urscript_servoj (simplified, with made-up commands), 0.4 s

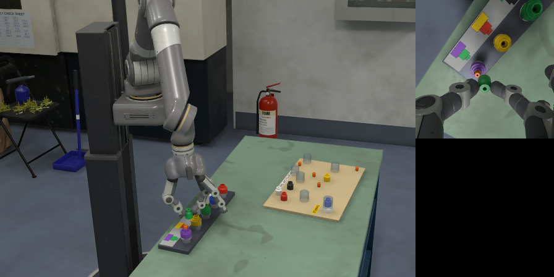R joints 64 39 -3 101 -6 46 -106, 293 -508 941, 4 1 -100, 92 40 4, 15, tips 0 -21 176, 30 95 177, 0 18 178, -30 95 177. Torso joints 836. Base. Camera 561 -1900 1718, -14 92 -37, 99 13 -3
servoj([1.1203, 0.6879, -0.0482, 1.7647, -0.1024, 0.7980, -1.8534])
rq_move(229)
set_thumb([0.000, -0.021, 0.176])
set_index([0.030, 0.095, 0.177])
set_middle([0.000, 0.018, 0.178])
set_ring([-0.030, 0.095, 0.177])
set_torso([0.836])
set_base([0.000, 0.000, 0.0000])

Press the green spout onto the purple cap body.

servoj([1.1387, 0.7005, -0.0507, 1.7577, -0.1038, 0.7900, -1.8684])
rq_move(254)
set_thumb([0.000, -0.012, 0.173])
set_index([0.030, 0.094, 0.177])
set_middle([0.000, 0.006, 0.173])
set_ring([-0.030, 0.094, 0.177])
set_base([0.000, 0.000, -0.0003])
